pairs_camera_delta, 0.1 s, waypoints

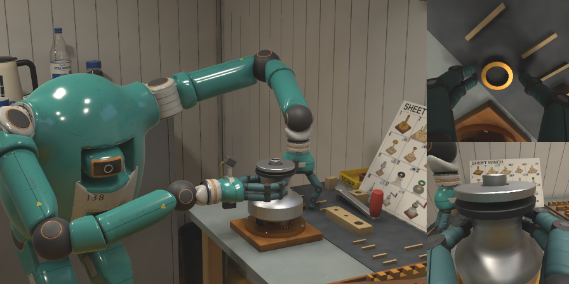R 147 101 1618, 94 -10 33, 35 23 -91, 64, tips 0 -42 146, 12 39 146, -12 39 146. L 226 163 1806, 2 96 28, 96 7 -29, 62, tips 0 40 146, 12 -39 147, -12 -39 147. Base. Camera 659, -2 -96 -26

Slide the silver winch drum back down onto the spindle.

R: position x=+0 y=+17 z=+7 rotation rx=+0.1 ry=+0.0 rz=-0.3 grip=-14 thumb thumb_x=+0 thumb_y=+36 thumb_z=-8 index index_x=+0 index_y=-28 index_z=-7 middle middle_x=+0 middle_y=-28 middle_z=-8 | L: position x=+0 y=+0 z=+0 rotation rx=-0.1 ry=+0.0 rz=-0.1 grip=-1 thumb thumb_x=+0 thumb_y=+0 thumb_z=+0 index index_x=+0 index_y=+1 index_z=+0 middle middle_x=+0 middle_y=+0 middle_z=+0 | base forward=+0 left=+0 turn_left=+0.0
